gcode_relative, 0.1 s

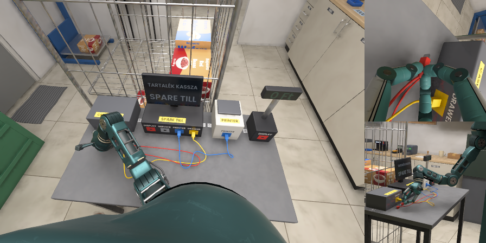R 348 498 59, 29 62 -73, 90 9 43, 5, tips 0 -13 152, 5 3 149, -11 6 152. Base. Head 17 54. Camera 100 22 724, 56 17 -81, 29 -96 0

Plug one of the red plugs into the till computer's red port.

G91 G1 X-2.0 Y-3.4 Z14.4 A1.5 B2.2 C-2.4 S0.0
